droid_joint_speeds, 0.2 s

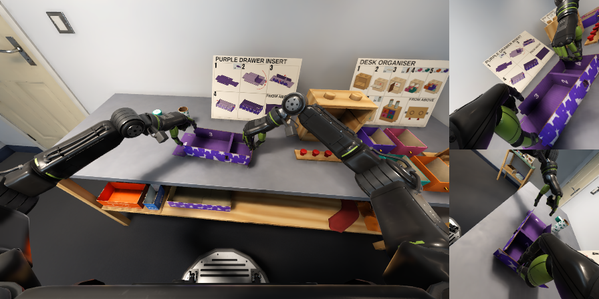R joints 63 35 -55 87 91 -77 -40, 508 -106 60, 0 2 -100, 14 99 2, 0, tips 16 35 123, 21 45 124, 3 45 123, -13 47 122, -28 49 109. L joints 60 54 -61 108 64 -44 16, 544 147 94, 24 -23 -94, -76 56 -33, 50, tips 15 -2 124, 15 -91 126, 6 -44 74, -10 -40 66, -21 -39 60. Torso joints 313. Base. Head 0 48. Camera 99 0 500, 67 0 -74, 0 -100 0

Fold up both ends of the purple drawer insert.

[-0.02, 0.01, 0.01, 0.01, 0.00, 0.02, 0.05, 1.00, 0.000, 0.000, 0.000, 0.000, 0.000, 0.000, 0.000, 0.000, 0.000, 0.000, 0.000, 0.000, 0.000, 0.000, 0.000, -0.13, 0.31, 0.12, -0.45, 1.57, 0.65, -1.96, 0.49, 0.000, 0.000, 0.000, 0.000, 0.000, 0.000, 0.000, 0.000, 0.000, 0.000, 0.000, 0.000, 0.000, 0.000, 0.000, 0.000, 0.000, 0.000, 0.00, 0.00, 0.00]
